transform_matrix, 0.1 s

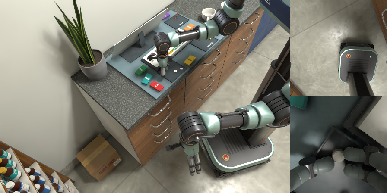R 462 -269 19, -2 -5 -100, -37 -93 6, 10, tips 0 -14 129, 12 14 131, -12 13 130. L 522 242 124, 0 0 -100, 0 -100 0, 126, tips 0 75 145, 12 -74 147, -12 -74 147. Base. Camera 651 485 918, -4 -57 -82, -96 25 -13
right matrix: 0.928 -0.372 -0.017 0.462 -0.372 -0.927 -0.053 -0.269 0.004 0.056 -0.998 0.019; gripper: 0.010; thumb: 0.000 -0.014 0.129; index: 0.012 0.014 0.131; middle: -0.012 0.013 0.130
left matrix: 1.000 0.000 -0.002 0.522 0.000 -1.000 0.001 0.242 -0.002 -0.001 -1.000 0.124; gripper: 0.126; thumb: 0.000 0.075 0.145; index: 0.012 -0.074 0.147; middle: -0.012 -0.074 0.147
base: 0.000 0.000 0.000

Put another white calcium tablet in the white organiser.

right matrix: 0.928 -0.371 -0.017 0.462 -0.372 -0.927 -0.053 -0.269 0.004 0.056 -0.998 0.019; gripper: 0.007; thumb: 0.000 -0.012 0.129; index: 0.012 0.012 0.131; middle: -0.012 0.012 0.129
